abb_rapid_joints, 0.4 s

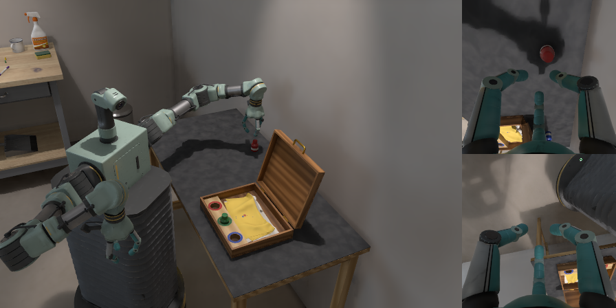R joints 121 70 -89 125 -116 138 91, 329 -340 220, 0 0 -100, -9 100 0, 42, tips 0 -29 147, 25 15 147, -25 15 147. L joints 131 85 -117 73 -138 131 11, 351 667 134, 0 -2 -100, 31 95 -2, 42, tips 0 29 146, 25 -14 146, -25 -14 146. Torso joints 255. Base. Camera 1006 -1011 1217, -35 75 -56, 90 44 3
T_ROB_R: MoveAbsJ [121.0,70.3,-88.8,125.2,-115.9,138.2,91.4], vmax, fine, tool0;
T_ROB_R: g_MoveTo 41.9;
T_ROB_R: Set_thumb [0.0,-29.3,146.8];
T_ROB_R: Set_index [24.8,14.7,146.7];
T_ROB_R: Set_middle [-24.8,14.6,146.6];
T_ROB_L: MoveAbsJ [130.8,85.1,-117.4,72.6,-137.7,130.9,11.0], vmax, fine, tool0;
T_ROB_L: g_MoveTo 41.6;
T_ROB_L: Set_thumb [0.0,28.7,146.3];
T_ROB_L: Set_index [25.0,-14.4,146.2];
T_ROB_L: Set_middle [-25.2,-14.1,146.4];
Set_torso [254.8];
Set_base [0.0,0.0,0.0];

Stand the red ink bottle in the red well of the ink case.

T_ROB_R: MoveAbsJ [121.0,70.3,-88.8,125.3,-116.0,138.3,91.4], vmax, fine, tool0;
T_ROB_R: g_MoveTo 42.1;
T_ROB_R: Set_index [25.7,15.1,146.7];
T_ROB_R: Set_middle [-24.9,14.6,146.5];
T_ROB_L: MoveAbsJ [129.5,83.5,-122.6,65.5,-130.5,120.9,10.0], vmax, fine, tool0;
T_ROB_L: g_MoveTo 41.9;
T_ROB_L: Set_thumb [0.0,28.9,146.4];
T_ROB_L: Set_index [25.6,-14.0,146.4];
T_ROB_L: Set_middle [-25.5,-14.2,146.5];
